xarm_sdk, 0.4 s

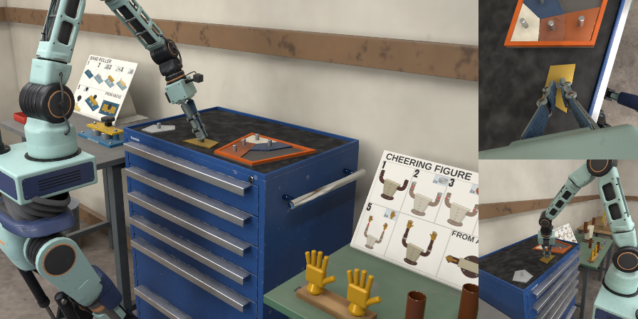R 481 -103 34, 21 -35 -91, -86 -51 0, 12. Base. Camera -582 -1319 501, 68 66 -33, 70 -71 0
arm.set_servo_cartesian([481.4, -102.9, 34.2, -179.8, -23.9, -59.5])
arm.set_gripper_position(74)
base.move(0.0, 0.0, 0.0)

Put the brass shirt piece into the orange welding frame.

arm.set_servo_cartesian([485.8, -113.5, 62.5, -180.0, -23.9, -56.5])
arm.set_gripper_position(1)
base.move(-0.2, 0.0, 0.0)
